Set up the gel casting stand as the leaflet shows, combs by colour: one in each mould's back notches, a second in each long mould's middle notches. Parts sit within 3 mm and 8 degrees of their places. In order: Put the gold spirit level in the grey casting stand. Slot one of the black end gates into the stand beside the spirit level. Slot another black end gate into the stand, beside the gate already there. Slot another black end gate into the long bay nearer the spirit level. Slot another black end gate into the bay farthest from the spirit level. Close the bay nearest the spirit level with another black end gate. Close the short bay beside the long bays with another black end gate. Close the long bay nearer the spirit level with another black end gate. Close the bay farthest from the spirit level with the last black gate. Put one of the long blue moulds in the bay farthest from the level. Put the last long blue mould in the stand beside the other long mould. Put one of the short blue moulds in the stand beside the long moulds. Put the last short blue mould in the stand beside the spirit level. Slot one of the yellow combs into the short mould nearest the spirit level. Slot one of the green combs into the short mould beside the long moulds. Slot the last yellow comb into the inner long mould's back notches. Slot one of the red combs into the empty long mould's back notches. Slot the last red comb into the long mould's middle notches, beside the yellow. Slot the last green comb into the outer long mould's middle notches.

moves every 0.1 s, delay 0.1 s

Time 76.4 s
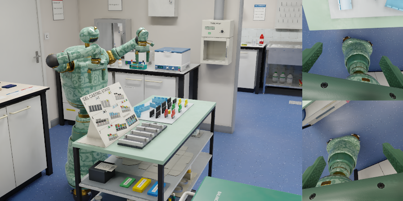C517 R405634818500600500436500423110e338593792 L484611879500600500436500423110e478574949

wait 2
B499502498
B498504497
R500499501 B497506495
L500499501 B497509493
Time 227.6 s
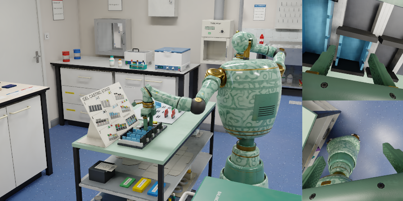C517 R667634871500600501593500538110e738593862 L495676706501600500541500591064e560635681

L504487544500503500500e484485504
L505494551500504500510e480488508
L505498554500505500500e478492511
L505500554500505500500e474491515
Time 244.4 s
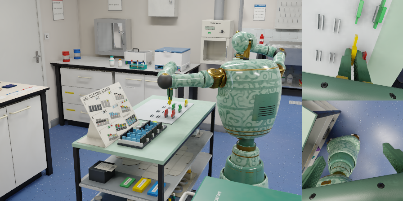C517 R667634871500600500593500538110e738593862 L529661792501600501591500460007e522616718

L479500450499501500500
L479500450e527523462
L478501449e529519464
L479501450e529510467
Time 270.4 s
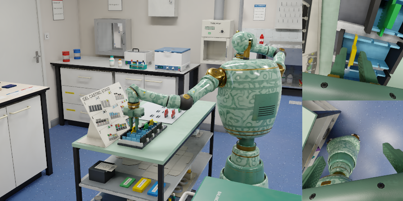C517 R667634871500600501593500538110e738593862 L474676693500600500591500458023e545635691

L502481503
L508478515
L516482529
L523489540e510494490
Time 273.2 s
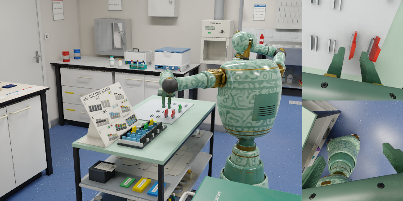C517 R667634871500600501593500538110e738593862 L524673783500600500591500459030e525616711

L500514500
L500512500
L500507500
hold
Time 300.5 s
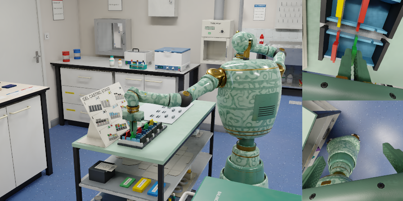C517 R667634871500600501593500538110e738593862 L474676673501600500591499458007e543630691

hold
L500500499499500501500
hold
hold
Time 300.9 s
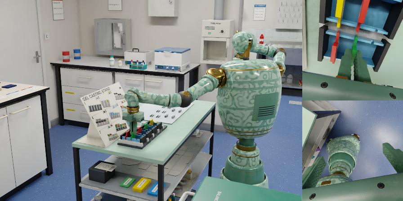C517 R667634871500600501593500538110e738593862 L474676673500600500591500458007e543631691

hold
L500499499500500500516
hold
hold
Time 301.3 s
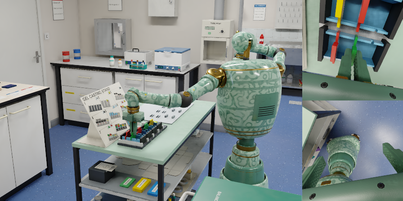C517 R667634871500600501593500538110e738593862 L474676673500600500591500459023e543631691

L500500500
hold
hold
hold
L500490500
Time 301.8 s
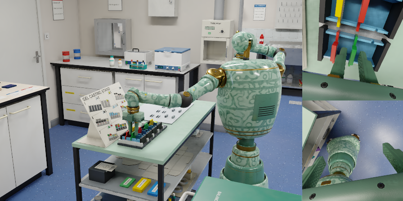C517 R667634871500600501593500538110e738593862 L474676673500600500591500458023e543631691

L500480500
L501469500
L502461500
L507454497
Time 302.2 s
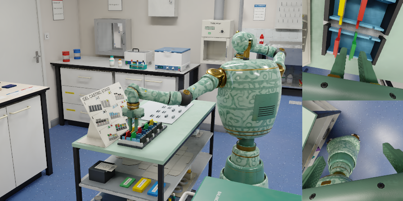C517 R667634871500600501593500538110e738593862 L474666673500600500591500459023e543625690

L515453494500500499540
L526459488500500499540e522471481
L535466484500500500540
L538473483500500500540
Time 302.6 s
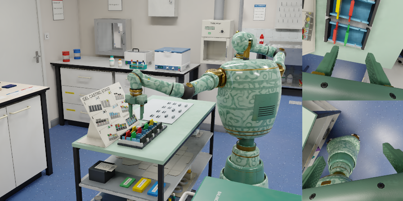C517 R667634871500600501593500538110e738593862 L482647669500600499591500459076e551613682

L535479485501500499533
L527485488501500499500
L520490491
L512495494
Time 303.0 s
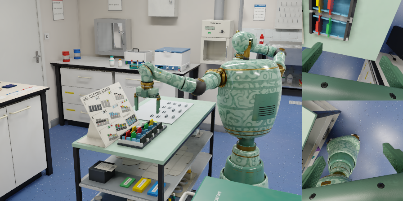C517 R667634871500600501593500538110e738593862 L495639663500600499591500458110e562609677

hold
hold
L500500500
hold
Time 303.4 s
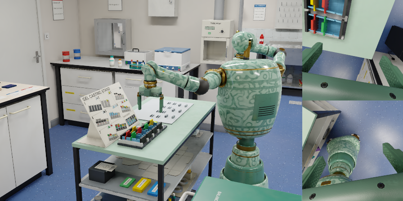C517 R667634871500600501593500538110e738593862 L497638662500600500591500458110e563608676

hold
hold
hold
hold
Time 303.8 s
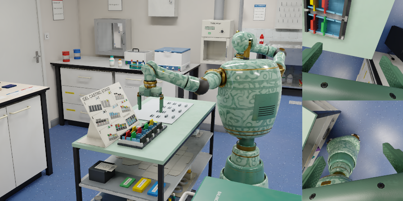C517 R667634871500600501593500538110e738593862 L497638662500600500591500458110e563608676

hold
hold
hold
hold
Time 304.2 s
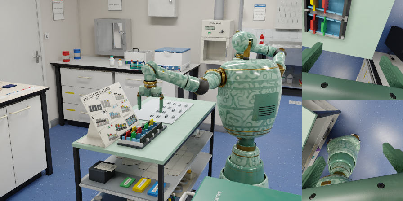C517 R667634871500600501593500538110e738593862 L497638662500600500591500458110e563608676

done
